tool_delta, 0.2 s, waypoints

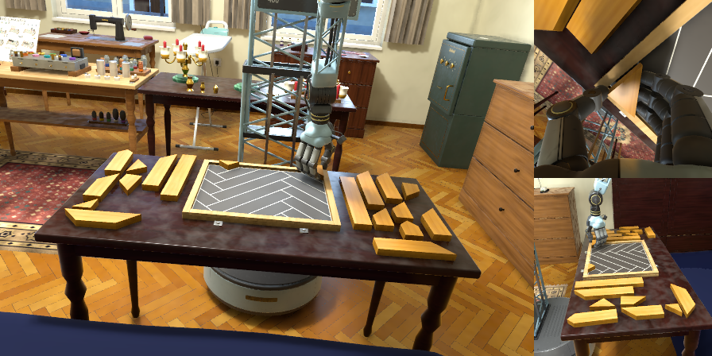R 223 563 1280, 10 99 11, -72 14 -68, 47, tips 0 -36 176, 30 34 178, 0 34 178, -30 34 178. Camera 612, 4 43 90, 100 -8 0

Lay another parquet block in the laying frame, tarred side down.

R500499504500500501501t500499500i500501500m500501500r500501500
